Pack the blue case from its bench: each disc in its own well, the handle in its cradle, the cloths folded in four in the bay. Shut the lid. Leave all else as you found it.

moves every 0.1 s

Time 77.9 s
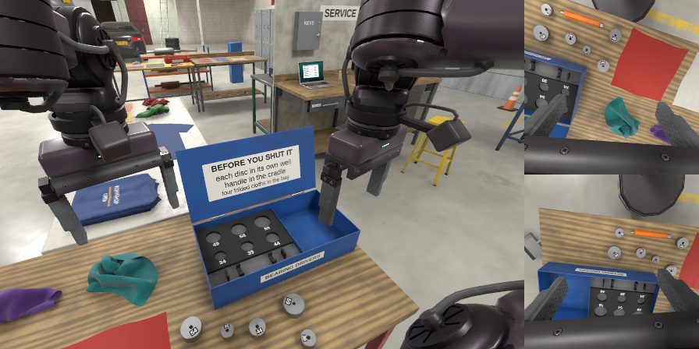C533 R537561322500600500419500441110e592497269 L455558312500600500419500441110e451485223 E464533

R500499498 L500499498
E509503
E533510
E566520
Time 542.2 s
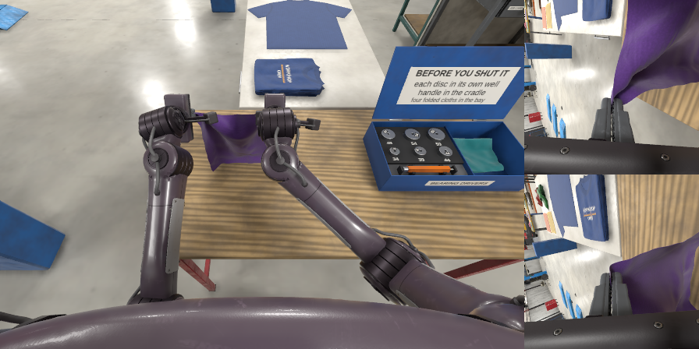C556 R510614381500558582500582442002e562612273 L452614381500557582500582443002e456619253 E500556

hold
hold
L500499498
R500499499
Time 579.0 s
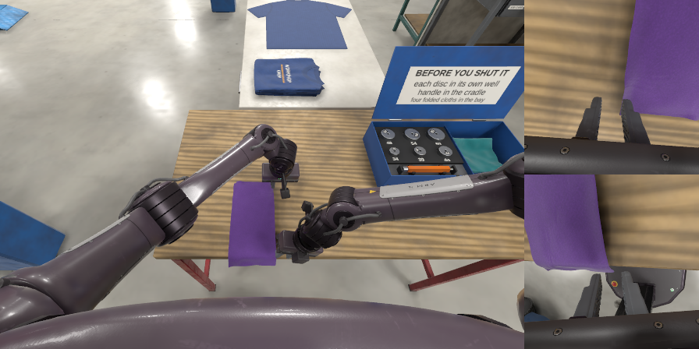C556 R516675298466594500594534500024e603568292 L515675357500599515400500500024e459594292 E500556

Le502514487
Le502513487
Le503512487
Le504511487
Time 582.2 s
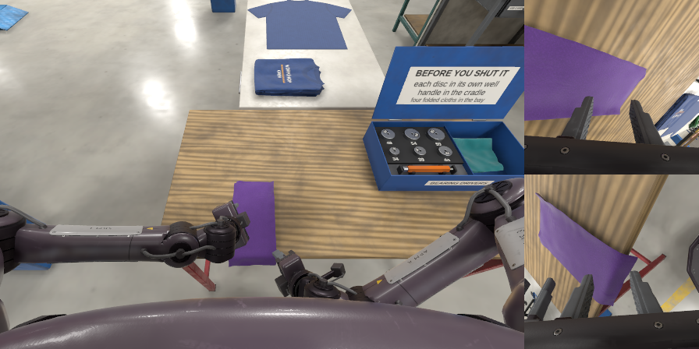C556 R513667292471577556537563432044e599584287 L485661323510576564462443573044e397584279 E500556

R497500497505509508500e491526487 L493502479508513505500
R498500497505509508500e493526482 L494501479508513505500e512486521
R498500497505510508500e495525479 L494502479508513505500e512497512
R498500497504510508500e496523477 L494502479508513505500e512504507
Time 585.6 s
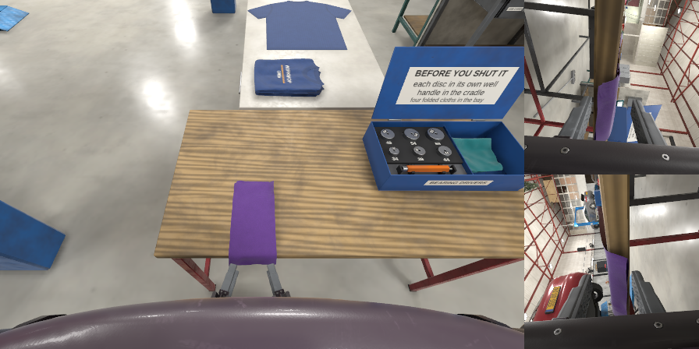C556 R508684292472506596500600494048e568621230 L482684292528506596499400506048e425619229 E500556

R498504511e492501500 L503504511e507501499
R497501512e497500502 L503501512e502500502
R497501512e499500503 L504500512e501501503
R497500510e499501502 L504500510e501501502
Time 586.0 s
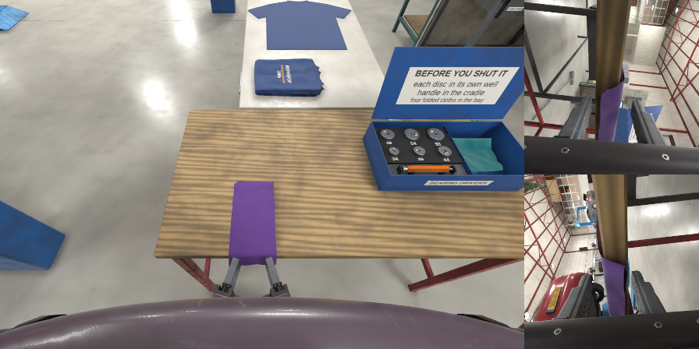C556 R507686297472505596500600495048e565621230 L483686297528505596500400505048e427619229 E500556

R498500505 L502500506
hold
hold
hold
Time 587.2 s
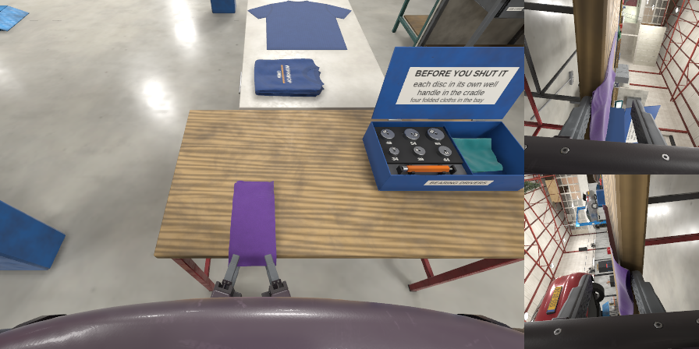C556 R506680298472505596500600494048e571620227 L484680298528505596500400505048e422617226 E500556

R501494503e506499498 L501494503e495498497
R500495504e504499498 L501495504e496499498
R500496502 L500497502
L500499500
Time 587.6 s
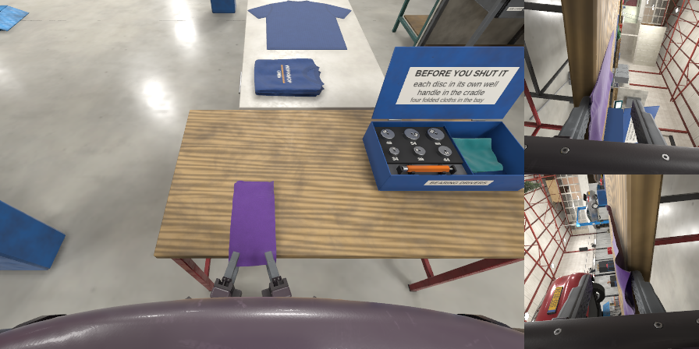C556 R506679299472505596500600495048e573620226 L484679299528505596500400505048e420616225 E500556

R500500499
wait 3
R500499500500500500492 L500499499500500500492
R500499499500500500484e500499496 L500499499500500500484e500499496
R500501499e499499494 L500501499e502500495
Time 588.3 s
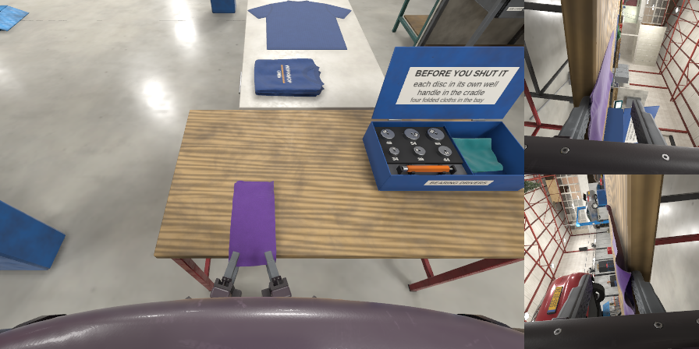C556 R506679299472505596500600495048e573619226 L483679299528505596500400505048e420616224 E500556

R501503499500500500476e497500494 L501503499500500500476
R501504499 L501504499
R500504499500500500481 L500504500500500500488
R500504499 L500504500
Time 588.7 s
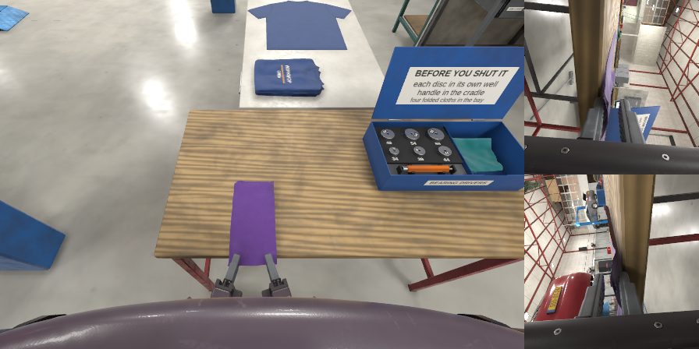C556 R506680299472505596500600494016e572620224 L484680299528505596500400506016e422617224 E500556

R500504499500500500484 L500504499500500500484
R500504499 L500504499
R501504499 L500504499
R501504499 L500504499
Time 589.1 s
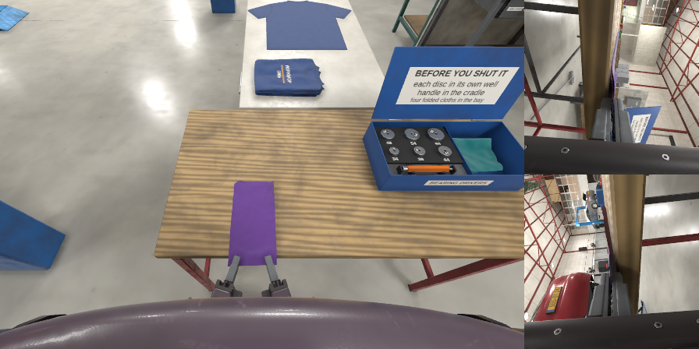C556 R506682299472505596500600494002e570620224 L484682299528505596500400506002e424617224 E500556

R500504499 L500504499
R500504499 L500504499
R500504499 L501503499
hold
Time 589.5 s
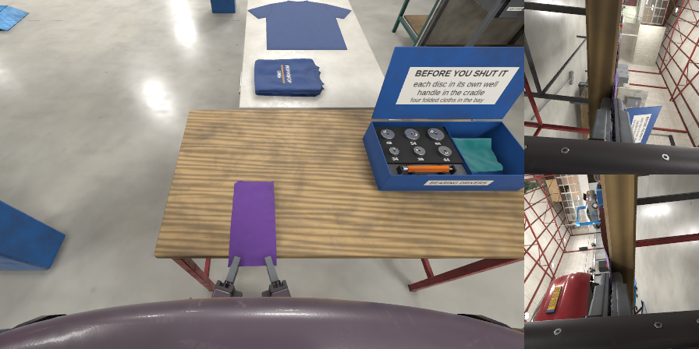C556 R506684299472505596500600495002e567620224 L484684299528505596500400505002e426618224 E500556

L500502499
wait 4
L500502499499500500500
hold
hold
hold
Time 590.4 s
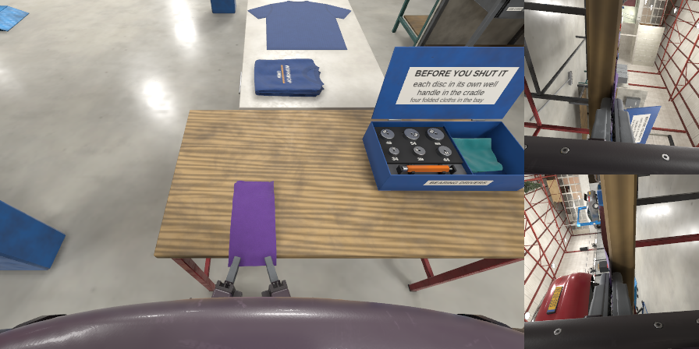C556 R506684299472505596500600495002e567620224 L484684299527504596500400504002e426618224 E500556

R500497500498500500500 L500497499498500500500
R500491500496500500500 L500492499496500500500
R501486500496500500500 L500487501495500500500
R500484501495500500500 L500484502495500500500
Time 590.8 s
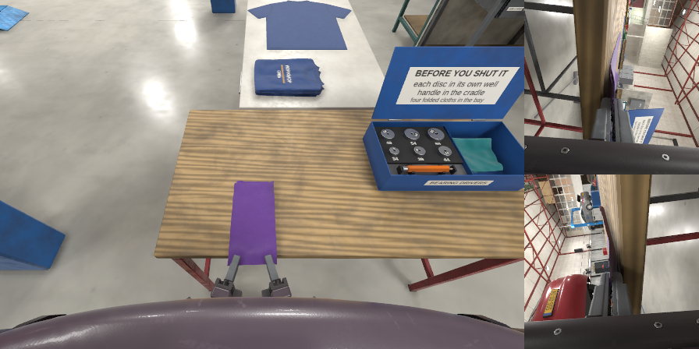C556 R506680299473510596500599490002e574619224 L484680299527510596500401511002e420616224 E500556

R500483504495500500500 L500482504495500500500
R500481506495500500500 L500481506495500500500
R500479509495499500500 L501479509495501500500
R500477513496499500500 L501477512496501500500
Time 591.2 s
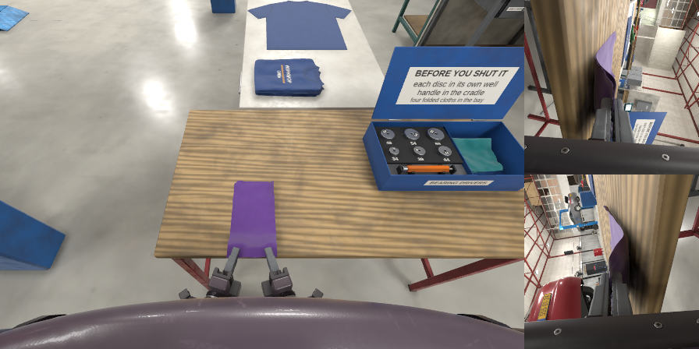C556 R506671303472518594500598481002e583617226 L484671303528518594500402518002e410612226 E500556

R501476516498500500500 L500476515498500500500
R501475517498500500500 L500474518498500500500
R500474517498500500500 L500473518498500500500
R500473518498500500500e511496512 L500474517498500500500e487493512
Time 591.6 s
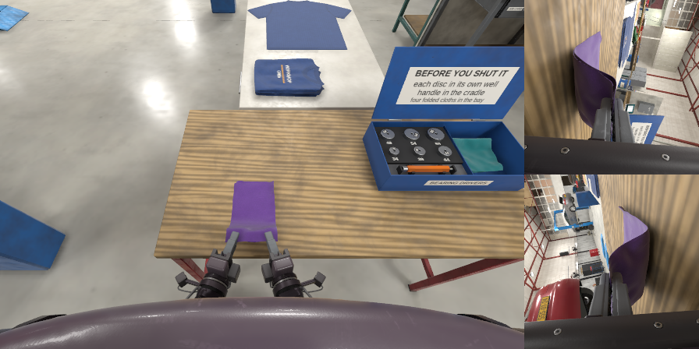C556 R506660310472521594500598478002e590615229 L484660310528521594500402522002e403608229 E500556

R501473517498500500500e510496513 L500474517498500500500
R500474517498500500500 L500474517498500500500
R500474517498500500500 L500474517498500500500
R500474518498500500500 L500474517498500500500
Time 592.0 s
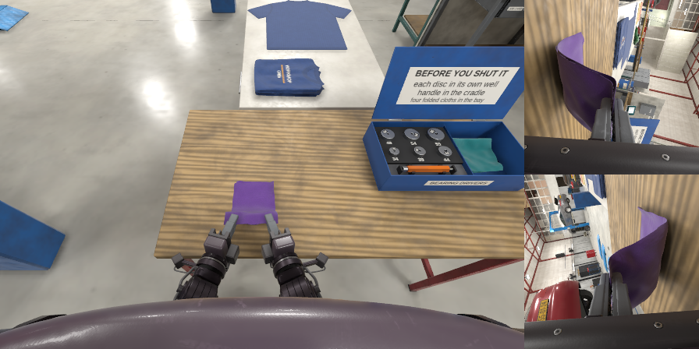C556 R506648318472524593500597475002e594613234 L483649318528524593500403525002e399605234 E500556

R501475518498500500500 L501474519498500499500
R500475519498500500500 L501475519498500500500
R500475519498500500500 L500475519498500500500
R500475519498500500500 L500475519498500500500
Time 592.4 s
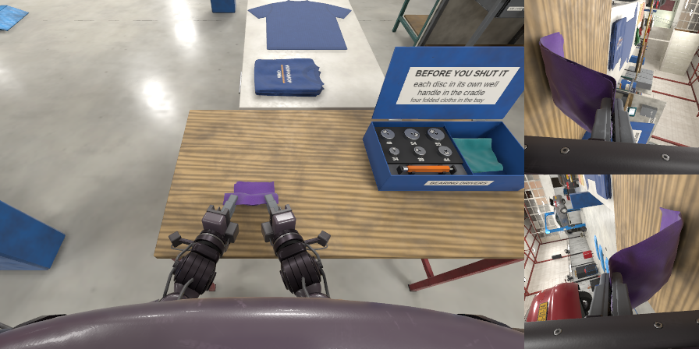C556 R506638327472527592500596472002e595612238 L483637327528527592500404528002e396603238 E500556

R501475519498500500500 L500475519498500500500
R501475519498500500500 L500475519498500500500
R500475519498500500500 L500475519498500500500
R500475519498500501500 L500475519498500500500
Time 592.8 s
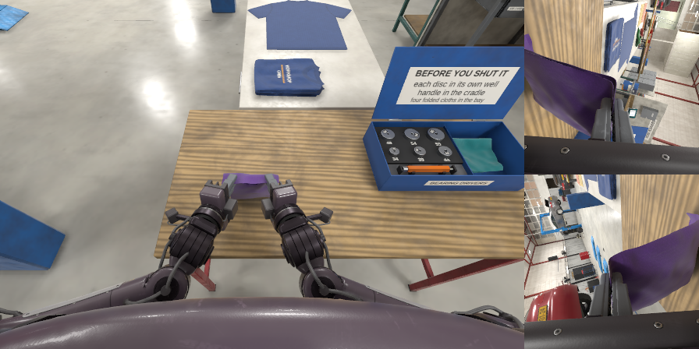C556 R506627336472530591500595469002e595612244 L483627336527530591500405531002e395601243 E500556

R500475518498500500500e500497518 L500475518498500500500
R500474518498500500500 L500475518498500500500
R501473517 L501473517498500500500e496493517
R501472515499500500500 L501472515
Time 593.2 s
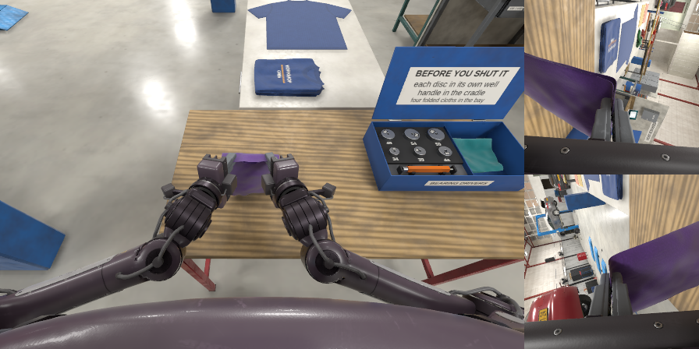C556 R506615344472533590500594466002e595611251 L483615344527533590500406534002e393599249 E500556

R500471513 L501471513
R500470511 L500470511
R500469510 L500469510
R500469510 L500469510
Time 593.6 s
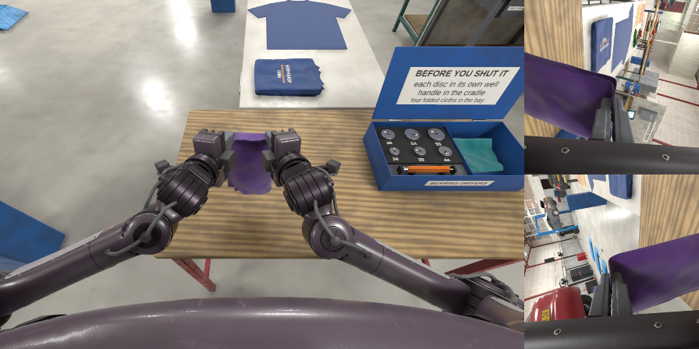C556 R506602350473533590500594466002e593610257 L483602350527533590500406534002e393597255 E500556

R500470511 L500470511
R500470511 L501470511
R501470510 L502470511
R501470509 L502471510
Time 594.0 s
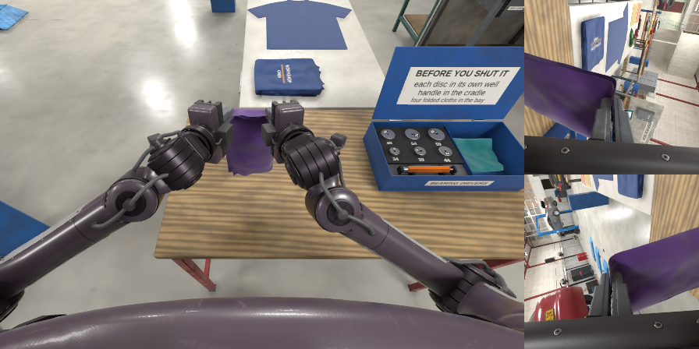C556 R506589355473533590500594466002e589609263 L484589356527533591500406534002e395596259 E500556

R500475508 L501475508
R500481506 L500482505
R500490502 L500490502
hold
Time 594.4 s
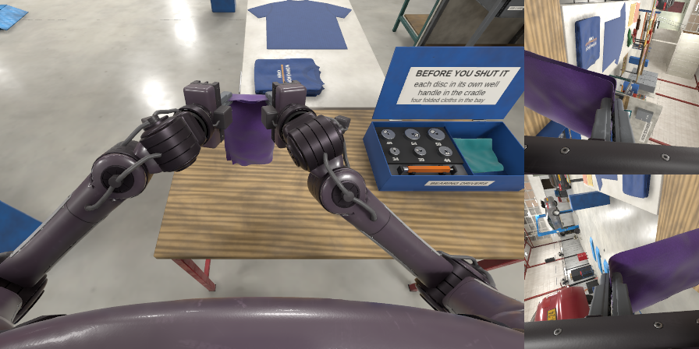C556 R506583358472533590500594466002e585610265 L483582358527533590500406534002e400600262 E500556

hold
hold
hold
hold
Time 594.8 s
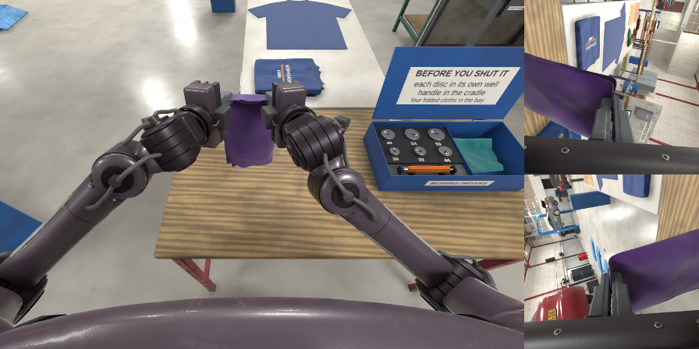C556 R506583358472533590500594466002e585610265 L483582358527533590500406534002e400600262 E500556

hold
hold
hold
hold
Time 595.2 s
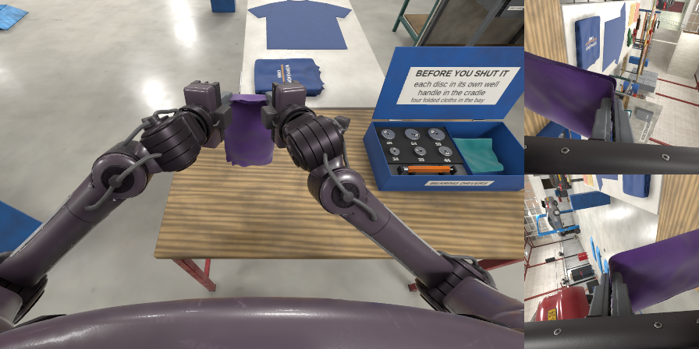C556 R506583358472533590500594466002e585610265 L483583358527533590500406534002e400600262 E500556

hold
hold
hold
B500498500
B500494500
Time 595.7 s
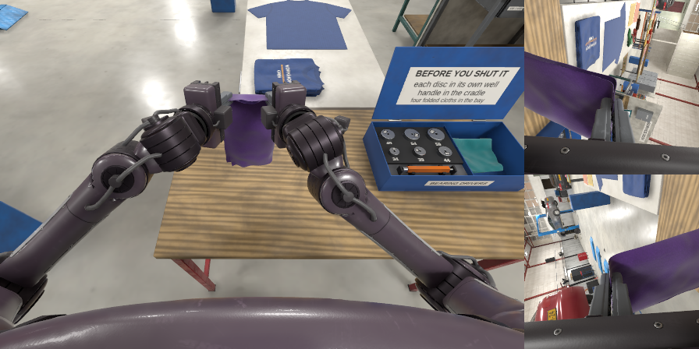C556 R506583358472533590500594466002e585610265 L484583358527533590500406534002e400600262 E500556

B501489499
B502484499
R504499499 B503478499
B503473498
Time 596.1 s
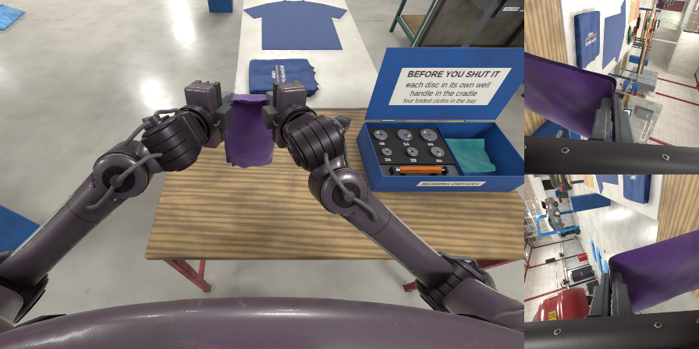C556 R506583358473533590500594466002e584611265 L484583358527533590500406534002e399600262 E500556

B503468498
B504463498
B505459498
B505456497
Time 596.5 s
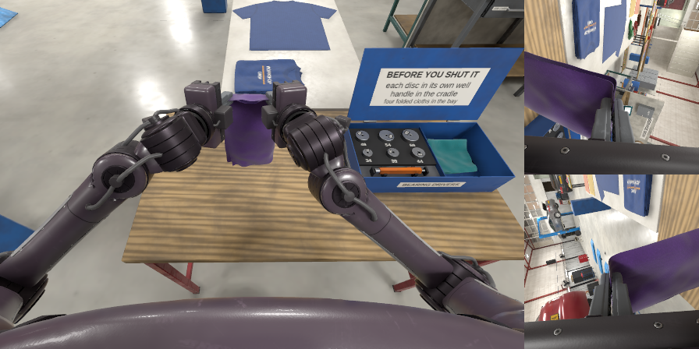C556 R506582358473533590500594466002e583610265 L484582358527533590500406534002e398600262 E500556

B505452497
B505448497
B506444497
B506441496
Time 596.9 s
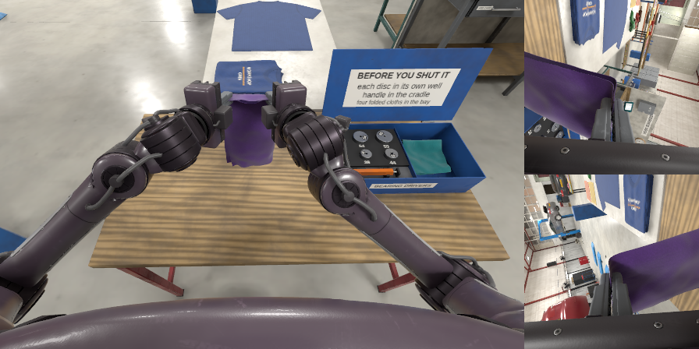C556 R506582358473533590500594466002e582610265 L484582358527533590500406534002e397600262 E500556

B506439496
B507437496
B507436496
B507434496
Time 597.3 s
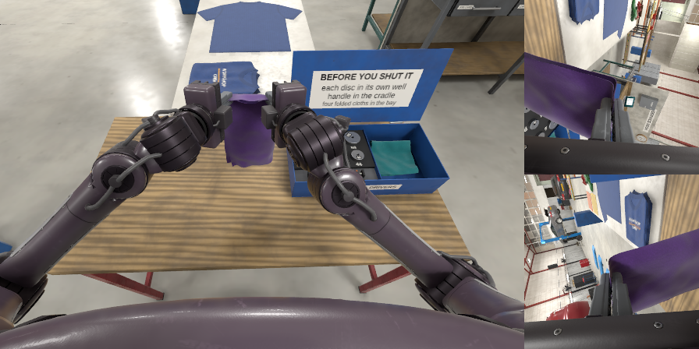C556 R506583358472533590500594466002e581610265 L483583358527533590500406534002e396600261 E500556

B507433496
B507432496
B507432496
B507433496
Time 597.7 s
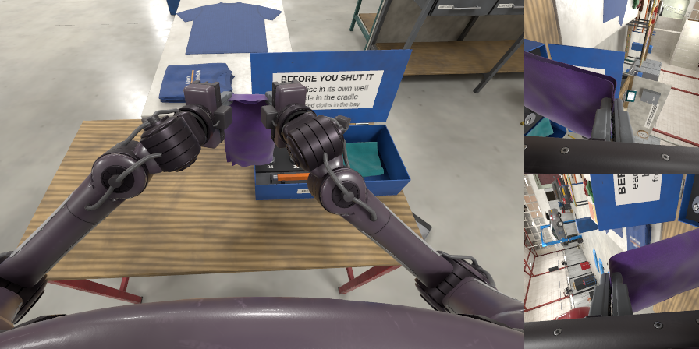C556 R506583358472533590500594466002e581610265 L483582358527533590500406534002e396600261 E500556

B507434496
B507434496
B507436496
B507438496
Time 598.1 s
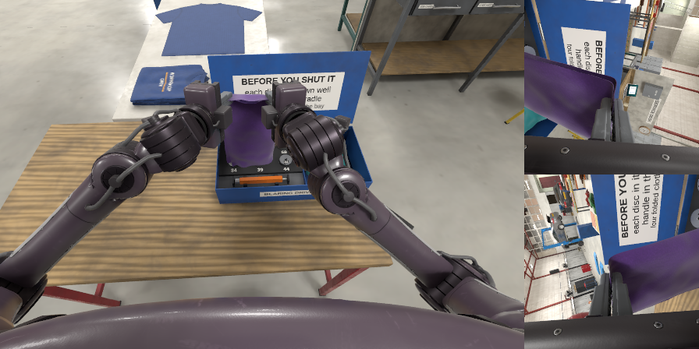C556 R506583358472533590500594466002e581610265 L483583358527533590500406534002e396600261 E500556

B506441496
B506443496
B506447497
B506450497
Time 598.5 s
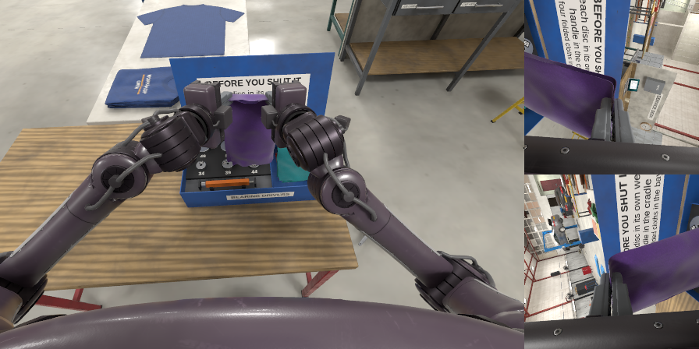C556 R506582358472533590500594466002e581610265 L483582358527533590500406534002e396600262 E500556

B505454497
B504457498
B504462498
B504467498
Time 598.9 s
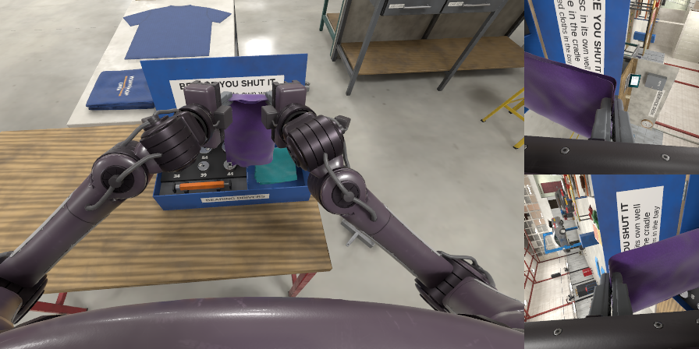C556 R506583358472533590500594466002e582610265 L483582358527533590500406534002e397600262 E500556

B503471498
B502476499
B502481499
B502486499
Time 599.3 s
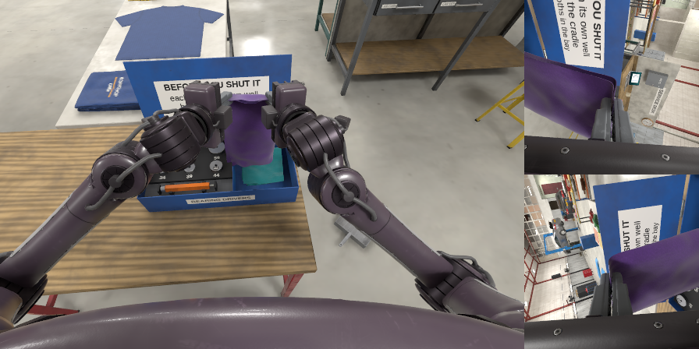C556 R506583358472533590500594466002e583610265 L483582358527533590500406534002e398600262 E500556

B501492499
hold
hold
hold
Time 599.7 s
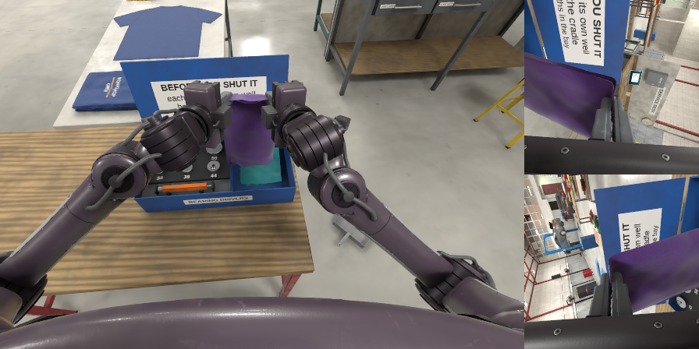C556 R506583358472533590500594466002e585610265 L483582358527533590500406534002e400600262 E500556

hold
hold
hold
hold
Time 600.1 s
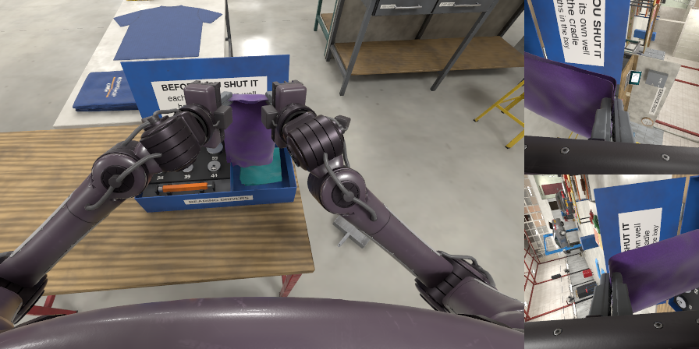C556 R506583358472533590500594466002e585610265 L483583358527533590500406534002e400600262 E500556

hold
hold
hold
hold
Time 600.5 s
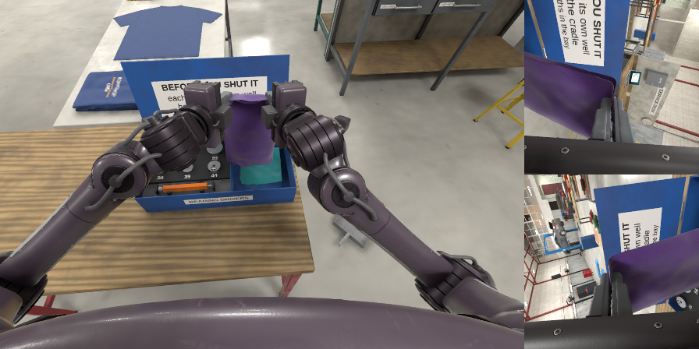C556 R506583358472533590500594466002e585610265 L483583358527533590500406534002e400600262 E500556

R501500498 L502500498
R505505497499499500500 L505505496499499500500
R509512496499497500500 L510511494499497500500
R512518494499495500500 L514518492499496500500
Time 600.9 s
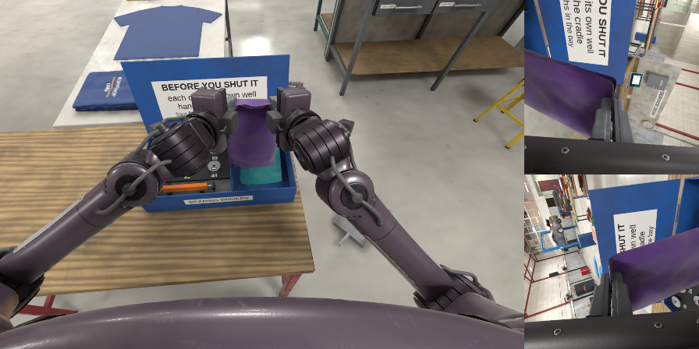C556 R508586357470534589502594465002e584613259 L486586357525534591499406535002e399598264 E500556

R514523493498495500500 L514524490498495500500
R512528494495496500500 L511528491496496500500
R509530496493498500500 L508530494493497500500
R504530498492499500500 L505531496491499499500
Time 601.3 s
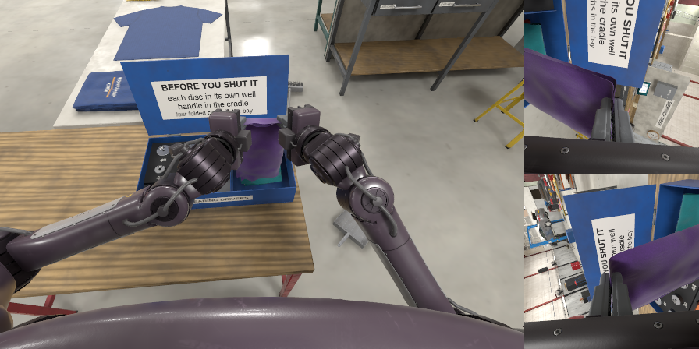C556 R513599356465541584503590458002e580618245 L490599354520541589497409542002e398593271 E500556

R501530500491500499500 L501531498491500499500
R499529503491500499500e485504500 L500529502492500499500
R499527507492500499500e483504504 L500527507492500499500
R499524513493500499500e485502510 L499525513493500500500
